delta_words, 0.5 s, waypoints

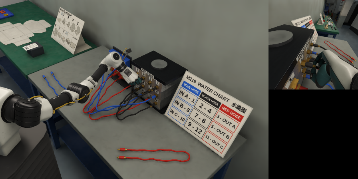R 36 985 1268, 40 86 30, 60 0 -80, 0, tips 16 38 106, 18 57 108, 7 45 63, -10 42 55, -22 42 50. Base. Camera 2010, 1 64 77, 100 -1 0

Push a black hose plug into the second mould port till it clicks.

R right 2 up 2 away 2 tipaway 1 ccw 1t504516490i504481489m500500500r500499501l501500500 B501500501
